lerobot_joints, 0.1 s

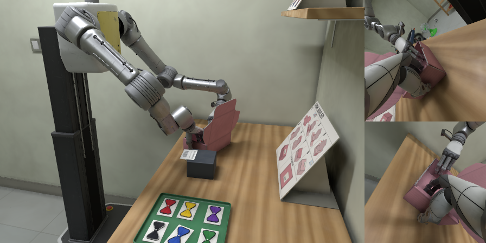R joints 54 33 -106 94 5 -26 61, 503 0 818, 7 -2 -100, 43 90 1, 62, tips 13 15 134, 26 99 135, 7 87 135, -11 44 71. L joints 28 23 -21 70 80 -84 -113, 596 169 835, 23 -30 -93, 53 84 -14, 16, tips 17 -38 133, 26 -71 135, 6 -69 134, -11 -45 64. Torso joints 901. Base. Camera 667 -1251 1430, -17 92 -35, 98 17 -1
{"right_j1.pos": 53.9, "right_j2.pos": 33.3, "right_j3.pos": -106.4, "right_j4.pos": 93.7, "right_j5.pos": 5.1, "right_j6.pos": -26.4, "right_j7.pos": 61.3, "right_grip.pos": 60, "right_thumb_x.pos": 12.7, "right_thumb_y.pos": 14.6, "right_thumb_z.pos": 134.2, "right_index_x.pos": 26.4, "right_index_y.pos": 99.3, "right_index_z.pos": 135.3, "right_middle_x.pos": 6.8, "right_middle_y.pos": 86.8, "right_middle_z.pos": 135.3, "right_ring_x.pos": -10.7, "right_ring_y.pos": 43.6, "right_ring_z.pos": 71.4, "left_j1.pos": 28.4, "left_j2.pos": 23.2, "left_j3.pos": -21.1, "left_j4.pos": 70.1, "left_j5.pos": 80.2, "left_j6.pos": -84.0, "left_j7.pos": -112.6, "left_grip.pos": 16, "left_thumb_x.pos": 16.7, "left_thumb_y.pos": -38.1, "left_thumb_z.pos": 132.5, "left_index_x.pos": 26.0, "left_index_y.pos": -71.4, "left_index_z.pos": 135.4, "left_middle_x.pos": 6.4, "left_middle_y.pos": -69.5, "left_middle_z.pos": 134.4, "left_ring_x.pos": -10.8, "left_ring_y.pos": -45.3, "left_ring_z.pos": 64.0, "t1.pos": 901.3, "forward.pos": 0.0, "left.pos": 0.0, "turn_left.pos": 0.0}

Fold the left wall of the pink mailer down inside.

{"right_j1.pos": 55.2, "right_j2.pos": 31.7, "right_j3.pos": -108.6, "right_j4.pos": 92.5, "right_j5.pos": 7.6, "right_j6.pos": -27.9, "right_j7.pos": 61.1, "right_grip.pos": 57, "right_thumb_x.pos": 13.0, "right_thumb_y.pos": 14.7, "right_thumb_z.pos": 134.3, "right_index_x.pos": 26.3, "right_index_y.pos": 93.3, "right_index_z.pos": 135.9, "right_middle_x.pos": 6.8, "right_middle_y.pos": 86.7, "right_middle_z.pos": 135.3, "right_ring_x.pos": -11.1, "right_ring_y.pos": 43.7, "right_ring_z.pos": 71.5, "left_j1.pos": 28.7, "left_j2.pos": 23.1, "left_j3.pos": -21.0, "left_j4.pos": 69.5, "left_j5.pos": 80.4, "left_j6.pos": -84.1, "left_j7.pos": -112.9, "left_grip.pos": 0, "left_thumb_x.pos": 14.7, "left_thumb_y.pos": -58.6, "left_thumb_z.pos": 125.0, "left_index_x.pos": 24.1, "left_index_y.pos": -55.9, "left_index_z.pos": 130.4, "left_middle_x.pos": 6.1, "left_middle_y.pos": -57.1, "left_middle_z.pos": 128.8, "left_ring_x.pos": -10.8, "left_ring_y.pos": -45.2, "left_ring_z.pos": 63.0, "t1.pos": 900.4, "forward.pos": -0.1, "left.pos": 0.0, "turn_left.pos": 0.0}
